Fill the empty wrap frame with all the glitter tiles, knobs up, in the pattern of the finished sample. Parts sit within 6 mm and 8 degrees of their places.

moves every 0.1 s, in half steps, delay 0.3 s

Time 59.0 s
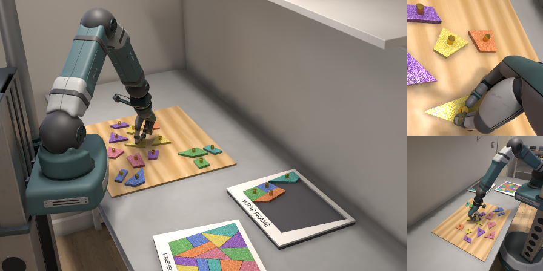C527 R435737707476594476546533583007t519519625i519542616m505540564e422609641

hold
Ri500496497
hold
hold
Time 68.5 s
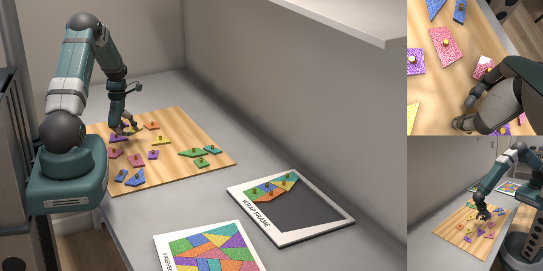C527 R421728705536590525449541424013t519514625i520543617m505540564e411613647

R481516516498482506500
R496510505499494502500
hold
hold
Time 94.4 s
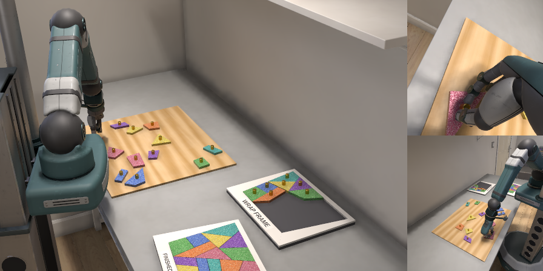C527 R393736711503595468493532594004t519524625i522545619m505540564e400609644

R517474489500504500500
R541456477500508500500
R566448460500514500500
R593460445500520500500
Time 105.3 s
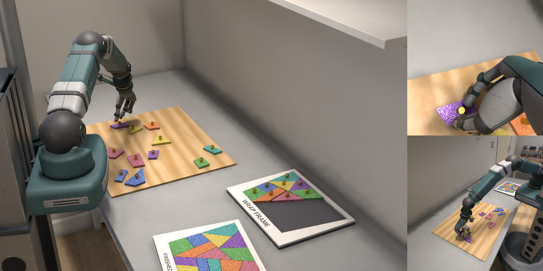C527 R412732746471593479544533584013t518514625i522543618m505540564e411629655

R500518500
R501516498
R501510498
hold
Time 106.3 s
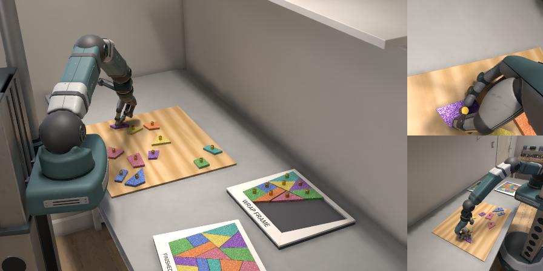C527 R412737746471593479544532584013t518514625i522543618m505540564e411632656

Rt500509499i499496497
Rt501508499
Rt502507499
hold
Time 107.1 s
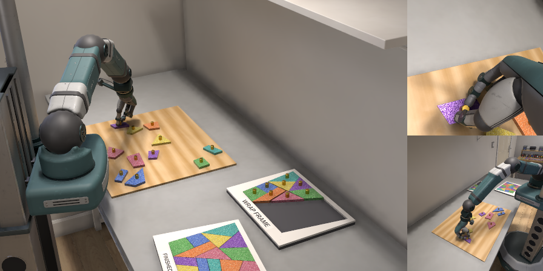C527 R412737746471593479544532584005t520521625i521542616m505540564e411632656

R551440444500498496500
R572450422500498494500
R584470405498498493500
R589486399498500493500
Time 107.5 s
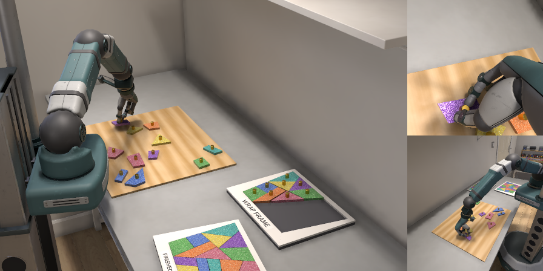C527 R415731743471594480545532584005t520521625i521542616m505540564e412626653

R593494398496500492500
R596498397496502492500
R596500397496502492500
R594500396496504492500
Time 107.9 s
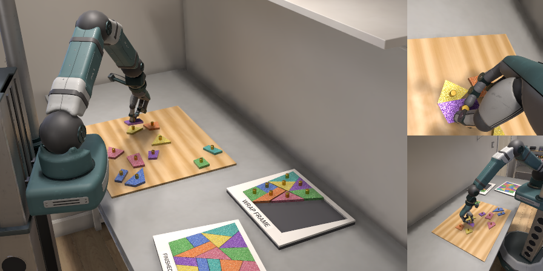C527 R431724725476595480545530584005t520521625i521542616m505540564e419610643

R594500396496506494500
R597500395496506494500
R598500396496508494500
R598498396496508494500
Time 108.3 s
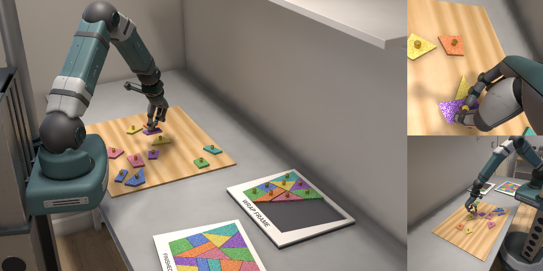C527 R451724704480596479548528583005t520521625i521542616m505540564e427601633

R597500393496508494500
R597500393496510494500
R599500394496510494500
R599498394494510493500
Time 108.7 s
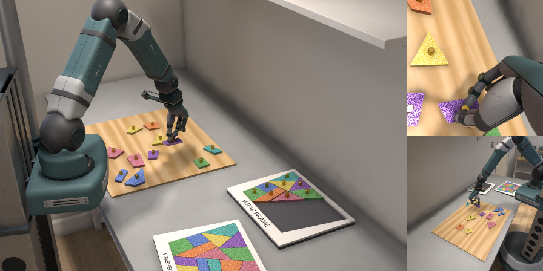C527 R470724682483596477554528579005t520521625i521542616m505540564e435596623

R599498394494512493500
R598500391493512495500
R598500391493512495500
R600500392493510495500
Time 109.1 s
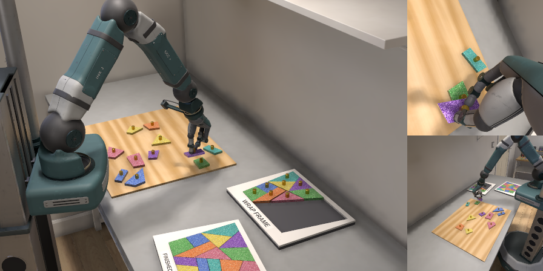C527 R489724661486596475561528574005t520521625i521542616m505540564e443595614

R600500392493510495500
R597500393493508495500
R597500393493508495500
R597500393493506495500
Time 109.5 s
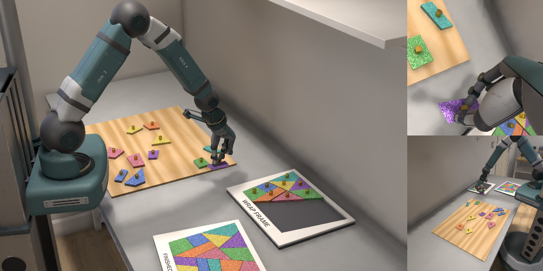C527 R509724639487595472568529567005t520521625i521542616m505540564e452595604

R594504396493506497500
R582514407493504497500
R566526424494502498500
R543528452
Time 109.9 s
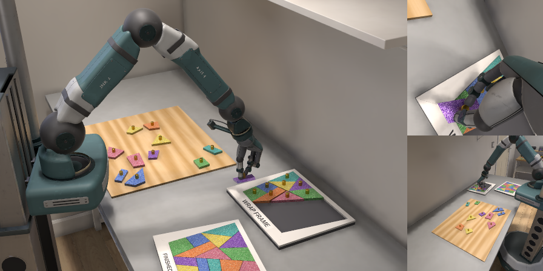C527 R529724618488594468573530561005t520521625i521542616m505540564e460599595

R522524474
R509512488
R502504494
hold
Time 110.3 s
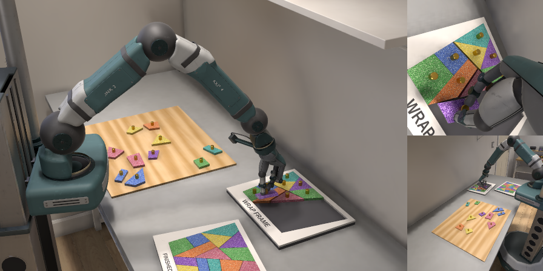C527 R542728602488593465575532558005t520521625i521542616m505540564e469606589

R500500500500500500500
Rt501507499i499497498
R497500501497490497500t501504500i500498499
R495502502494480493500i500498499
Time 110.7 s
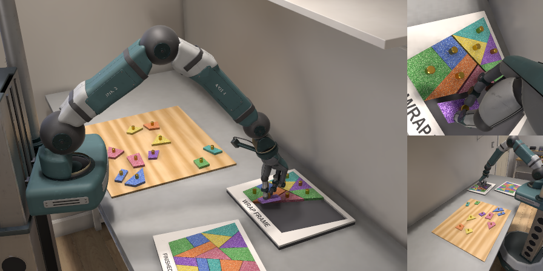C527 R543730601488593464575532558005t520521625i521542616m505540564e470608588

R495504502496484494500
R497508501t500505499
R500512500
R502514501
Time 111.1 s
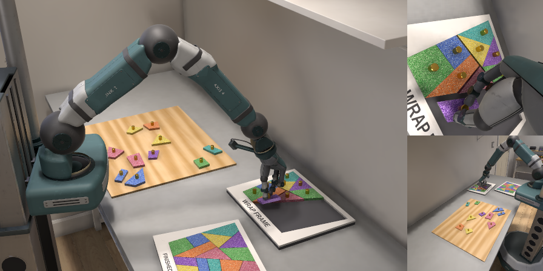C527 R543730601494592461570532564005t521521626i521543616m505540564e469607589

R503512499500500500500
R504512495
R507510494
R507510494500502500500
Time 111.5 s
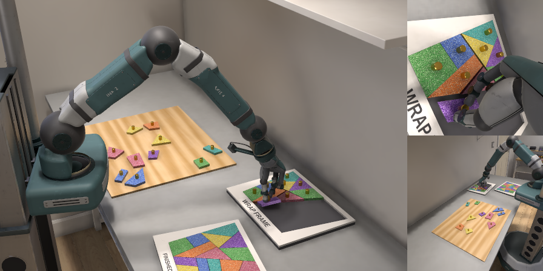C527 R543732601495592461570531564005t521521625i521543616m505540564e470608589

R506510496
R504510495
hold
R500502500
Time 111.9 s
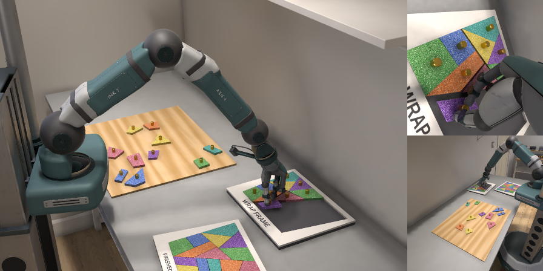C527 R544735600494592461570532564005t521521625i521543616m505540564e472610589

hold
hold
R494498504500498500500
R488496510
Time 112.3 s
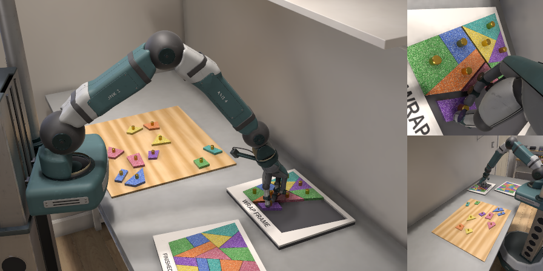C527 R545736600494592461570532564005t521521625i521543616m505540564e472611589

R484496513500496500500
R485498512
R488502508500496500500
R492502505
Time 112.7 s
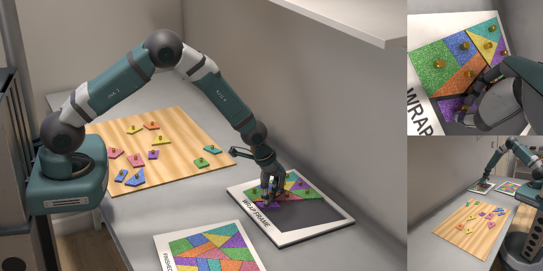C527 R543735601495592461570532564005t520521625i521543616m505540564e472611589

R495502502
R496502500
hold
hold
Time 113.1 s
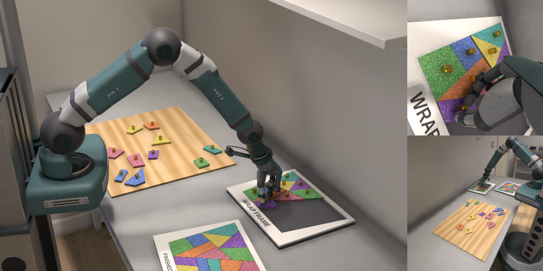C527 R541735603496592460568532566005t520521625i521543616m505540564e471609590

Rt500496500i500499500
Rt501495500i500499500
Ri500500499
Rt501495500i500501500
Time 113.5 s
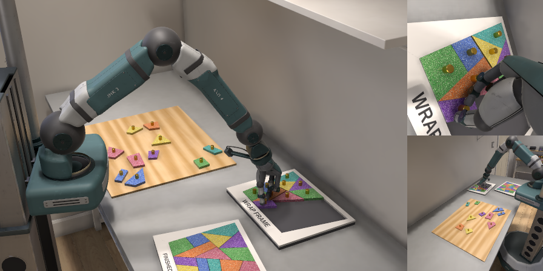C527 R541735603496592460568532566005t520521625i521543616m505540564e471609590

Rt500497500i500501500
Rt499498500
Rt498499500i500499500
hold
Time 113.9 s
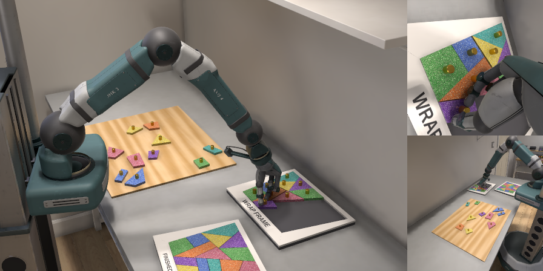C527 R541736603496592460568532566011t521515625i521543616m505540564e471609590

hold
R499500502i500500501
R501498503
R501490503
R499478502
R493468508
R482466521502498501500
